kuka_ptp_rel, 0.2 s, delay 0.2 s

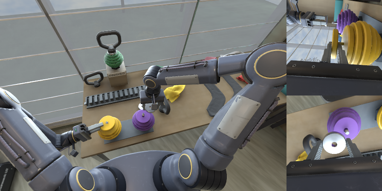R joints 13 29 45 116 -43 62 59, 374 -106 201, 1 0 -100, 4 100 0, 61. L joints 28 53 -21 120 66 90 -94, 337 167 141, 26 -96 0, 0 0 -100, 14. Torso joints 531. Base. Camera 46 -11 757, 59 -10 -80, -16 -99 0

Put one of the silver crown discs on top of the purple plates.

R: PTP_REL {A1 -1.55, A2 2.10, A3 -1.51, A4 0.49, A5 -2.01, A6 -1.53, A7 1.89}
R: GRIP(51.4)
L: GRIP(0.0)
